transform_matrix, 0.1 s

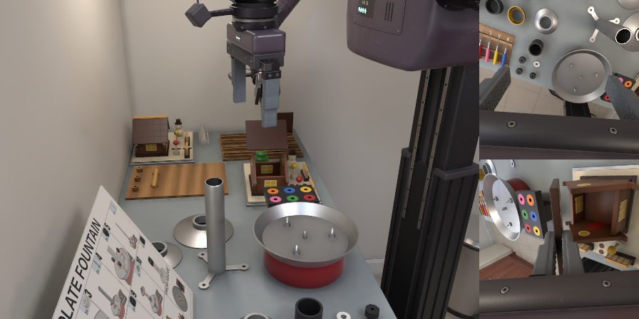R 235 -305 201, 21 65 -73, -23 -70 -68, 7. L 473 169 427, 0 0 -100, 0 -100 0, 110. Base. Camera 741 804 665, -32 -84 -43, -93 36 0
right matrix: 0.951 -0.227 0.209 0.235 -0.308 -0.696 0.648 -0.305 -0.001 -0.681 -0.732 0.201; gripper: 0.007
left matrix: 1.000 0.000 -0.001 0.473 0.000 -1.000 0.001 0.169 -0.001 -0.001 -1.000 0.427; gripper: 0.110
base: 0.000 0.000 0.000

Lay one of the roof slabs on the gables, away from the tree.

right matrix: 0.951 -0.219 0.217 0.240 -0.308 -0.672 0.673 -0.274 -0.002 -0.707 -0.707 0.173; gripper: 0.004
left matrix: 1.000 0.000 -0.002 0.474 0.000 -1.000 0.000 0.169 -0.002 0.000 -1.000 0.427
